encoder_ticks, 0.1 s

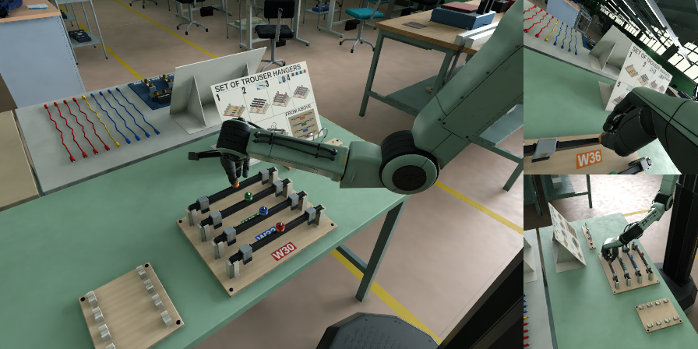R joints -21 16 79 -41 -84 75, 641 75 120, 5 -8 -100, 59 -80 9, 6, tips 19 42 149, 27 65 150, 5 69 149, -16 62 146. Torso joints 827. Base. Camera 177 621 709, 43 -64 -63, -82 -57 2
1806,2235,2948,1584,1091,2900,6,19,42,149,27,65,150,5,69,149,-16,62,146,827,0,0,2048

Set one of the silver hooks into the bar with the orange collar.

1806,2236,2947,1584,1091,2900,0,20,47,147,27,61,149,5,66,148,-16,63,146,827,0,0,2048
